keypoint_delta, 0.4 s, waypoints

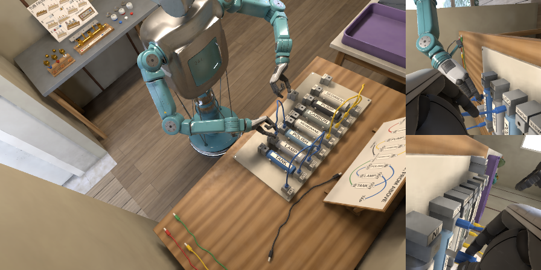R 142 1035 533, 73 49 -48, 57 -4 82, 3, tips 15 35 124, 16 60 125, 7 45 62. L 212 978 717, 43 63 -65, 83 1 56, 18, tips 15 -24 124, 15 -70 126, 6 -43 74. Base. Camera 1147, -18 87 47, 98 20 0

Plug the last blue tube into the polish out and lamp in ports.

R499511502503494499497495492t501516494i503484494m500500500 L500500500496500498503500504t500501500i500500500m500500500 B500500500
